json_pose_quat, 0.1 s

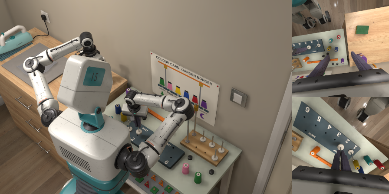R 398 23 127, 16 6 -99, -38 93 -1, 6. L 442 310 326, 9 -1 -100, 14 99 0, 90. Base. Camera -547 -761 1554, 57 43 -70, 56 -83 -6
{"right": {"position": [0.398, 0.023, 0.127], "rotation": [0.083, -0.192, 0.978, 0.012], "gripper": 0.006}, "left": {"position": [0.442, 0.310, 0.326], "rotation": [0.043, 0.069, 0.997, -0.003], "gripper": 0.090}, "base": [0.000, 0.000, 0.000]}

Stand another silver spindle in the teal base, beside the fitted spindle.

{"right": {"position": [0.400, 0.039, 0.115], "rotation": [0.086, -0.192, 0.978, 0.015], "gripper": 0.000}}
